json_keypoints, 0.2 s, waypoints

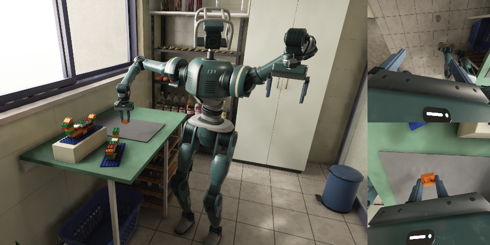R 282 -443 110, -2 1 -100, 54 -84 -2, 30. L 332 479 451, 0 0 -100, 0 -100 0, 110. Base. Camera 1264 641 679, -78 -51 -37, -56 83 4
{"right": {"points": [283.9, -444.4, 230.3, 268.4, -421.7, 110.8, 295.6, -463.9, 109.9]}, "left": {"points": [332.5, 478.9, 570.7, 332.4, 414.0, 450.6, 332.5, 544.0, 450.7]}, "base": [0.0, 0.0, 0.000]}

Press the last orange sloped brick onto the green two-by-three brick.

{"right": {"points": [336.1, -420.0, 248.3, 322.5, -402.2, 128.8, 345.8, -435.0, 128.0]}, "left": {"points": [332.5, 479.0, 570.6, 332.4, 414.0, 450.5, 332.5, 544.0, 450.6]}, "base": [0.0, -0.1, 0.000]}
